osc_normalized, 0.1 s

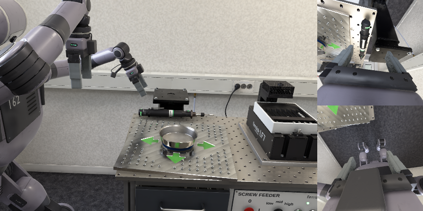R 341 -9 302, 0 0 -100, 0 -100 0, 94. L 491 447 132, 48 9 -87, -4 100 8, 94. Camera 580 -783 526, -1 93 -36, 100 2 3

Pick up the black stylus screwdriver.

[0.000, 0.000, 0.000, 0.000, 0.000, 0.000, -1.00, 0.015, -0.024, 0.005, 0.011, -0.014, -0.018, -1.00]
